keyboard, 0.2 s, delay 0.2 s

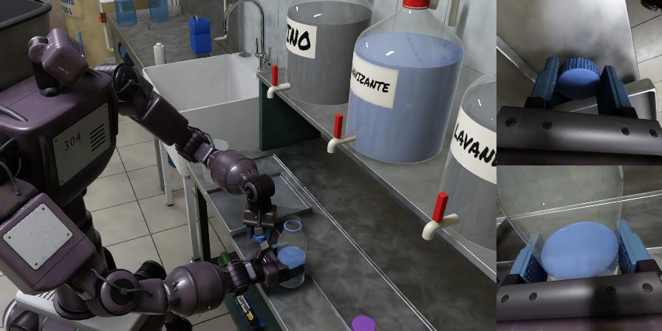R 109 949 981, 90 0 44, 44 1 -90, 76. L 22 982 1120, 0 100 -1, -97 0 24, 47. Camera 1750, -1 55 84, 100 1 0

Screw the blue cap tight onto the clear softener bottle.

R> x6 L> d2 r45 s3 x10
